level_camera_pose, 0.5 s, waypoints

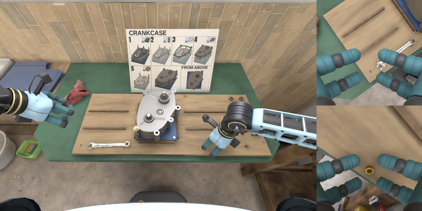R 224 571 203, 0 100 -1, 75 0 66, 20, tips 19 -18 109, 19 18 109, -19 17 109, -19 -18 109. L -291 397 257, 29 87 41, 81 0 -58, 19, tips 19 18 109, 19 -18 109, -19 -18 109, -19 18 109. Base. Head 0 55. Camera 605, 0 82 57, 100 0 0
R556643301500600499575500566020t500500500i500500500m500500500r500500500 L427599314529587541581500442019t500500500i500500500m500500500r500500500 B500500500 E500500

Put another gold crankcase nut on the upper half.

R556643301500600500575500566019
